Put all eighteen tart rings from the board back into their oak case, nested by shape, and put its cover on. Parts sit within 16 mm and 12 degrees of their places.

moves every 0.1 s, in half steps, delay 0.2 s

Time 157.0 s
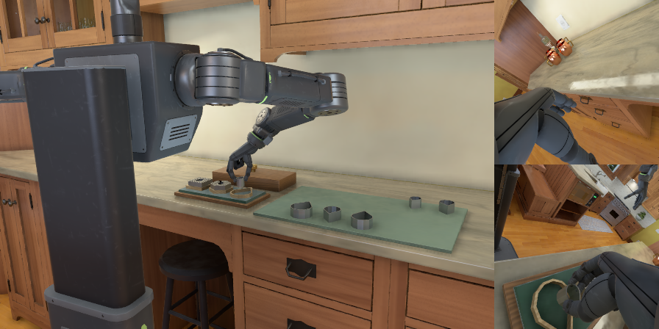C512 R490577561500600500400500505018t512524604i520555606m504554605r491536547l482535542e547511500 L336547586500600500532500405081t513510603i518411604m503410605r489410602l476412586e313499494

R504498496
hold
hold
R503498497
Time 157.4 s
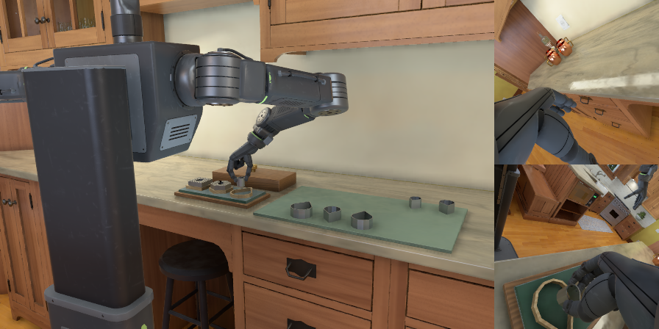C512 R491577561500600500400500505018t512524604i520555605m504554605r491536547l482535542e547511500 L336547586500600500532500405081t513510603i518411604m503410605r489410602l476412586e313499494

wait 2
R501516496
R500532494500502500500
R500540494
R501536496
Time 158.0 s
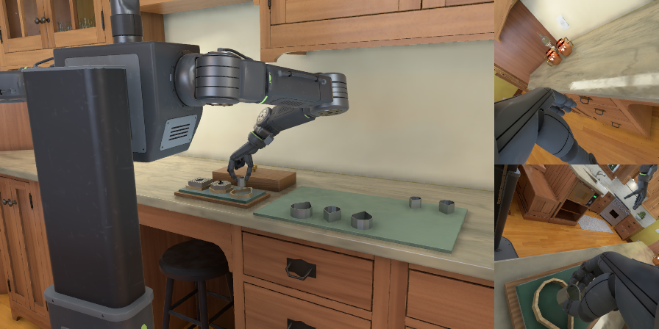C512 R491578561500600500400500505018t512524604i520555605m504554605r491536547l482535542e547511500 L336547586500600500532500405081t513510603i518411604m503410605r489410602l476412586e313499494

R503526497
R501518499
hold
R500504497
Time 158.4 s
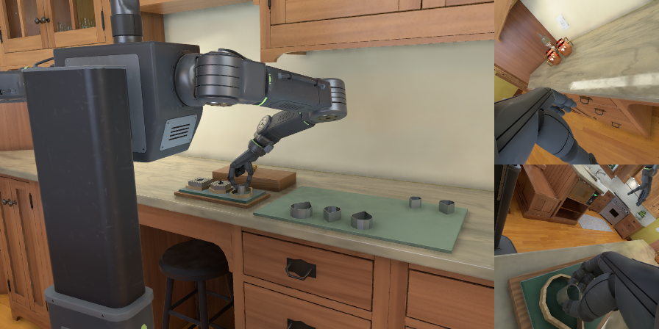C512 R491584560500600500400500506018t512524604i520555605m504554605r491536547l482535542e546514500 L336547586500600500532500405081t513510603i518411604m503410605r489410602l476412586e313499494

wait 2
Rt502512497i499493498m500497499
Rt501504499i500498499m500499499
R500500497t500499500i500501500m500501500
Rt500499500i500501500m500501500
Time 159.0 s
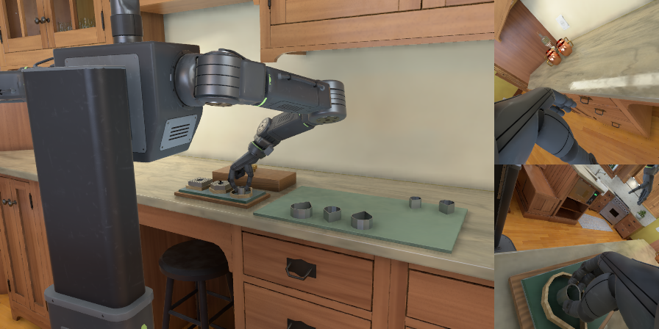C512 R491585560500600500400500506018t512524604i520555605m504554605r491536547l482535542e546515500 L336547586500600500532500405081t513510603i518411604m503410605r489410602l476412586e313499494

Rt500498500i500502500m500502500
Rt500498500i500502500m500503500
Rt500494500i500505500m500506500r500499501l500500501
Ri499505500l500499503
Rm501504500r500498505l500498505
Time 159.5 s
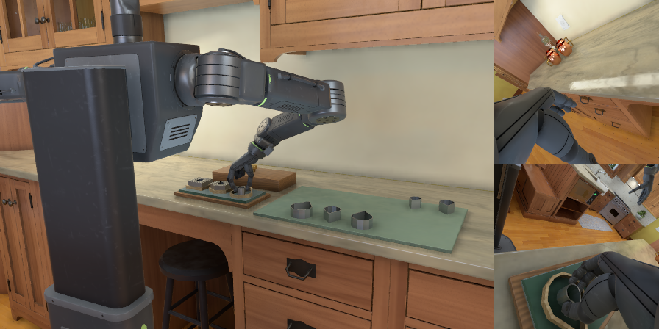C512 R491585560500600500400500506024t512521604i521558605m504557605r491536547l482535542e546515500 L336547586500600500532500405081t513510603i518411604m503410605r489410602l476412586e313499494

Rr500499503l500499504
Rr500499506l500500502
R503498497l501500501
R503492497501502501500t501500500r500499504l501500501
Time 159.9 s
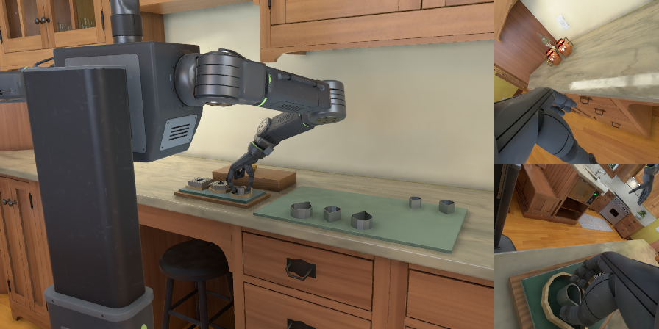C512 R491585560500600500400500506034t512516604i520562605m505562605r491534551l482533547e546515500 L336547586500600500532500405081t513510603i518411604m503410605r489410602l476412586e313499494

R506472497500504500500r500500502e510478493
R514452494500510500500t501497500i500503500m500503500l500500501e518466484
R539452487500530500500t500494500i500506500m500507500l500500501e534460458
R570464480500554500500l500500501
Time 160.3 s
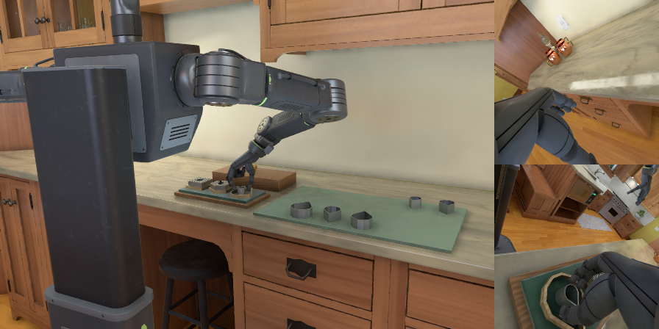C512 R491583560500600500400500507034t513516604i520563605m505562605r492534555l482533548e546514500 L336547586500600500532500405081t513510603i518411604m503410605r489410602l476412586e313499494

R592480474500572500500m500504500l500500501
R602490472500580500500
R604496470500582500500
R605498472500582500500e530474411
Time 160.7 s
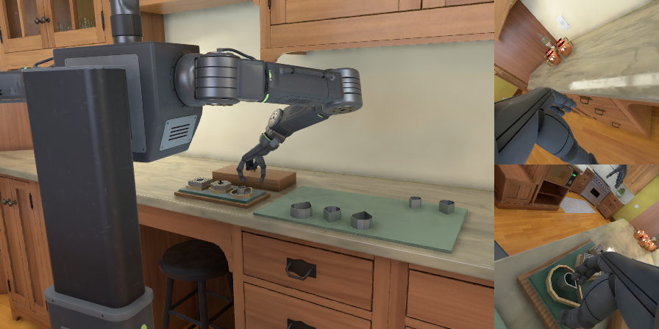C512 R502577557500600500407500536046t512510604i520568605m505569605r492534555l482533549e552508490 L336547586501600500532500405081t513510603i518411604m503410605r489410602l476412586e313499494

R605500472500582500500e525470414
R605500472500582500500e519470420
R604500470501582501500
R604498470501582501500
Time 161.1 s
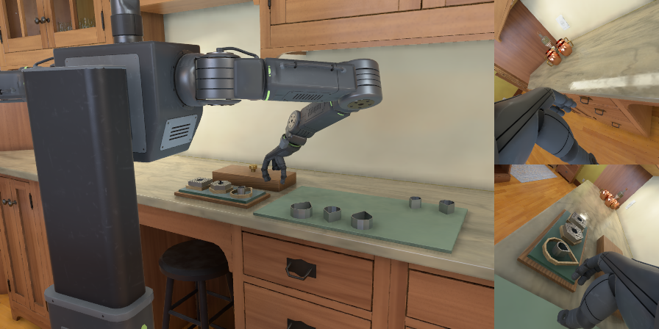C512 R519577553500600500433501574046t512510604i520568605m505569605r492534555l482533549e558504475 L337547586500600500532500405081t513510603i518411604m503410605r489410602l476412586e313499494

R605498472500582500500
R605498472500582500500
R605500472501584499500
R605500472500584497500
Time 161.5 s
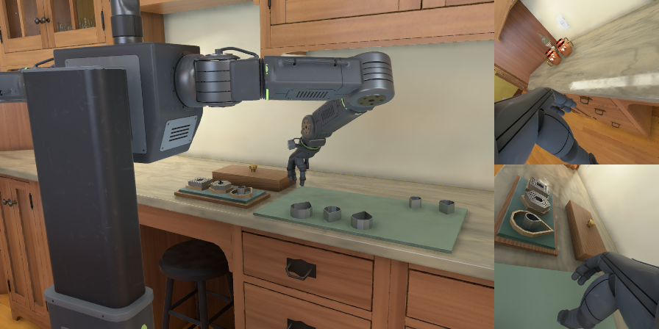C512 R536577549499600500473500596046t512510604i520568605m505569605r492534555l482533549e560502463 L337547585500600500532500405081t513510603i518411604m503410605r489410602l476412586e313500494

R607498473500584497500
R607498473500584497500
R608500472501584499500
R608500472501584499500
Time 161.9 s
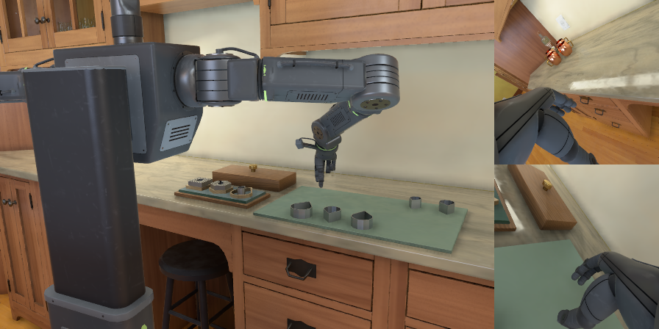C512 R553577544499600500519500598046t512510604i520568605m505569605r492534555l482533549e560503454 L337547585500600500532500405081t513510603i518411604m503410605r489410602l476412586e312500494

R605500472500584500500e500500500
R605498472499584499500e500500511
R605498472499584499500e501500520
R605500472499584499500e501504525
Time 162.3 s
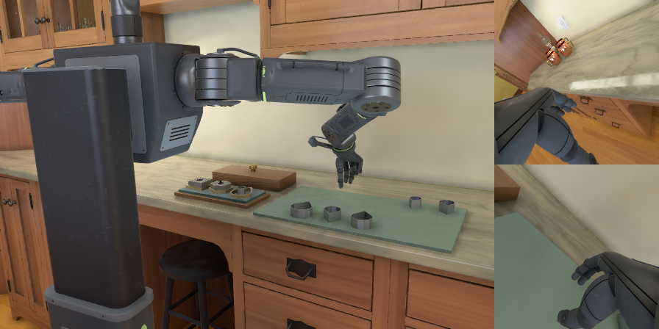C512 R570578540499600500561500579046t512510604i520568605m505569605r492534555l482533549e560504451 L337547585500600500532500405081t513510603i518411604m503410605r489410602l476412586e312500494

R605500472500584497500e501504534
R607500473500584497500
R609504473499584499500
R612508470499582499500
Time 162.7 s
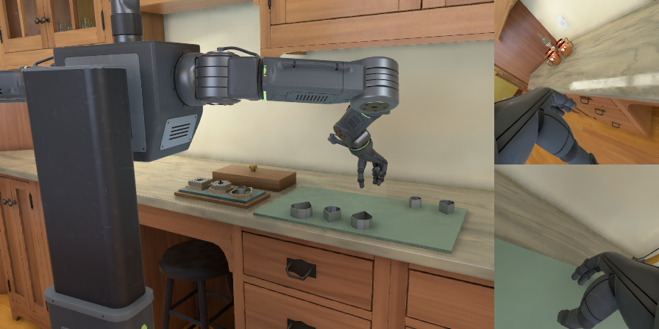C512 R588578535499600501590500543046t512510604i520568605m505569605r492534555l482533549e560504454 L337547586500600500532500405081t513510603i518411604m503410605r489410602l476412586e312499494

R612516470499576499500
R606524470499568499500
R587522477499554499500
R563520482499538499500
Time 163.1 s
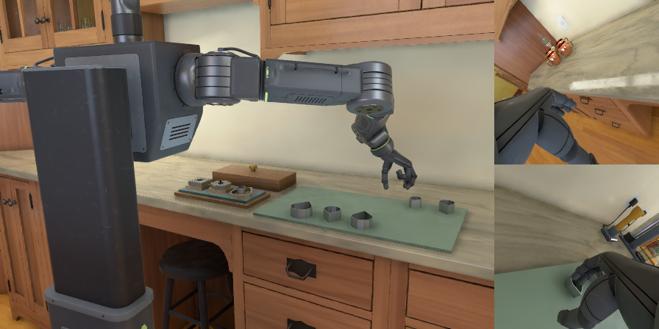C512 R604579531499600501600501505046t512510604i520568605m505569605r492534555l482533549e560506462 L337547586500600500532500405081t513510603i518411604m503410605r489410602l476412586e312499494

R535512489499522499500
hold
hold
R500500497
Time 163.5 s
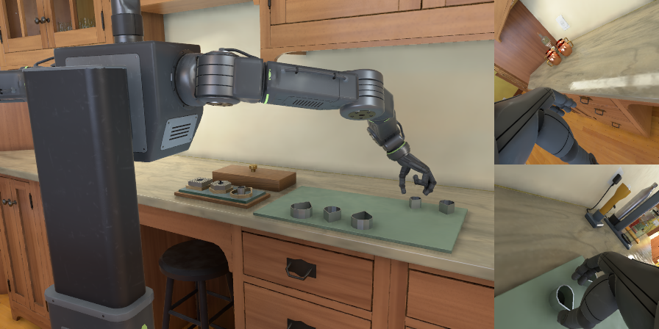C512 R616582528500600500598500480046t512510604i520568605m505569605r492534555l482533549e558510471 L337547586500600500532500405081t513510603i518411604m503410605r489410602l476412586e313499494

hold
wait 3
R496498499
hold
hold
